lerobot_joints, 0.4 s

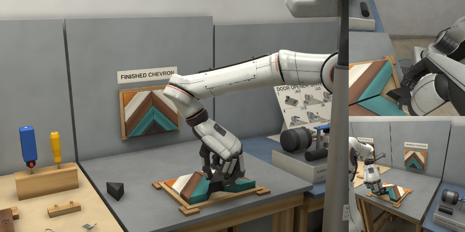R joints -56 6 99 -57 127 130, 346 295 83, 21 8 -97, -41 -90 -16, 29, tips 21 40 177, 34 89 178, 8 91 178, -14 59 85, -31 58 76. Torso joints 324. Base. Camera -673 541 533, 96 -11 -24, -12 -99 -3
{"j1.pos": -56.3, "j2.pos": 5.9, "j3.pos": 98.7, "j4.pos": -56.8, "j5.pos": 127.0, "j6.pos": 129.9, "grip.pos": 21, "thumb_x.pos": 21.4, "thumb_y.pos": 40.0, "thumb_z.pos": 176.6, "index_x.pos": 33.5, "index_y.pos": 89.4, "index_z.pos": 178.1, "middle_x.pos": 8.5, "middle_y.pos": 90.9, "middle_z.pos": 177.5, "ring_x.pos": -14.4, "ring_y.pos": 58.9, "ring_z.pos": 84.6, "little_x.pos": -30.8, "little_y.pos": 57.8, "little_z.pos": 76.2, "t1.pos": 324.3, "forward.pos": 0.0, "left.pos": 0.0, "turn_left.pos": 0.0}

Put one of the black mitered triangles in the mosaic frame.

{"j1.pos": -55.6, "j2.pos": 6.9, "j3.pos": 100.2, "j4.pos": -54.4, "j5.pos": 122.9, "j6.pos": 132.2, "grip.pos": 10, "thumb_x.pos": 21.5, "thumb_y.pos": 44.4, "thumb_z.pos": 175.9, "index_x.pos": 33.0, "index_y.pos": 86.9, "index_z.pos": 177.6, "middle_x.pos": 8.5, "middle_y.pos": 89.4, "middle_z.pos": 177.2, "ring_x.pos": -14.2, "ring_y.pos": 58.6, "ring_z.pos": 84.8, "little_x.pos": -30.3, "little_y.pos": 57.7, "little_z.pos": 76.0, "t1.pos": 324.3, "forward.pos": 0.0, "left.pos": 0.0, "turn_left.pos": 0.0}
